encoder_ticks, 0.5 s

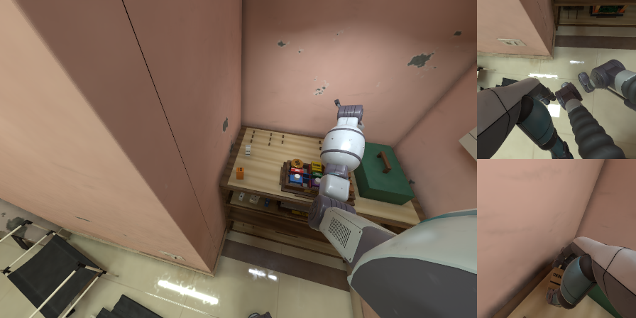R joints 46 19 40 79 -27 -76 64, 642 -825 861, 33 -8 -94, -23 -97 0, 50, tips 22 23 153, 34 93 155, 9 93 155. L joints -24 15 -15 133 7 -101 24, 74 143 674, -78 -5 -63, -63 -3 78, 119, tips 21 14 152, 30 -130 154, 6 -130 154. Torso joints 509. Base. Camera 170 -29 1477, 62 -24 -75, -36 -93 0
2572,2267,2503,2944,1744,1179,2771,50,22,23,153,34,93,155,9,93,155,1781,2220,1882,3560,2128,900,2324,119,21,14,152,30,-130,154,6,-130,154,509,0,0,2048

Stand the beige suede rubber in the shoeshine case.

2437,2225,2506,3211,1985,1104,2514,35,23,33,152,33,88,154,9,88,153,1781,2220,1883,3561,2128,899,2324,119,21,13,152,30,-130,154,6,-130,154,508,0,0,2048
